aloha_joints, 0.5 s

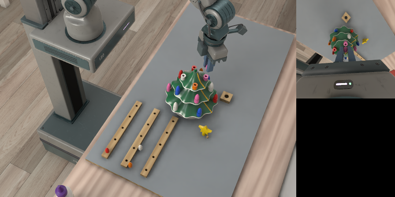R joints -9 30 -21 90 12 63 -62, 598 -59 228, 0 0 -100, 73 -68 0, 13. Torso joints 574. Base. Camera 786 -860 1155, -27 52 -81, 89 46 0
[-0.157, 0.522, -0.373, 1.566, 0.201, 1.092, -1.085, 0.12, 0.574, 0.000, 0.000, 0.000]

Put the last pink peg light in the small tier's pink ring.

[-0.148, 0.548, -0.360, 1.602, 0.211, 1.030, -1.095, 0.08, 0.574, 0.000, 0.000, 0.000]
